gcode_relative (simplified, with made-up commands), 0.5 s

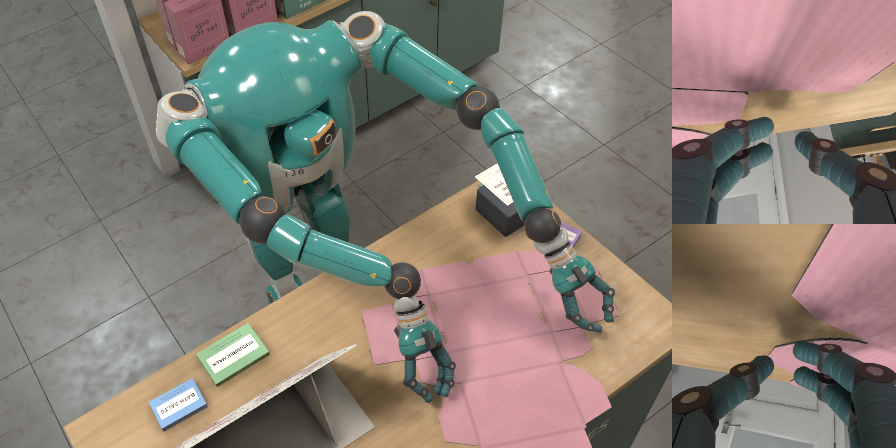R 741 -70 36, 67 -14 -73, -2 98 -20, 15, tips 0 -17 146, 12 15 147, -12 15 147. L 799 309 40, 76 11 -64, 2 98 19, 17, tips 0 17 146, 12 -16 147, -12 -16 146. Base. Camera 1314 -516 1459, -57 28 -77, 52 85 -8

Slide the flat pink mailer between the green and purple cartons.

T1 G91 G1 X-0.9 Y1.1 Z-17.1 A0.0 B0.0 C0.0 S15.4
T2 G91 G1 X-0.6 Y-0.7 Z-16.6 A0.0 B0.0 C0.0 S16.5
